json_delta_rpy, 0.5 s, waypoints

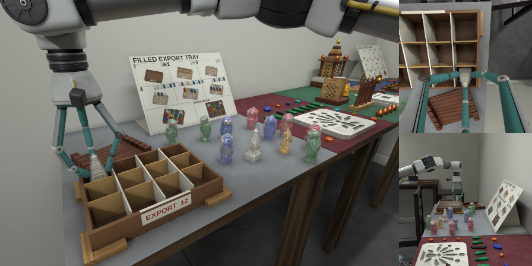R 650 185 69, -1 0 -100, 56 83 -1, 32, tips 0 -24 200, 19 11 200, -18 11 199. Base. Camera 211 219 320, 74 -53 -41, -58 -81 -1

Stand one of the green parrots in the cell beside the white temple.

{"arm": {"position": {"x": 13.7, "y": -30.5, "z": 74.6}, "rotation": {"roll": 0.1, "pitch": 0.0, "yaw": 5.5}, "grip": 0.22, "thumb": {"thumb_x": 0.0, "thumb_y": -1.5, "thumb_z": 0.0}, "index": {"index_x": 2.9, "index_y": 1.9, "index_z": 0.0}, "middle": {"middle_x": -3.1, "middle_y": 1.9, "middle_z": 0.0}}, "base": {"forward": 0.1, "left": -0.1, "turn_left": 0.0}}
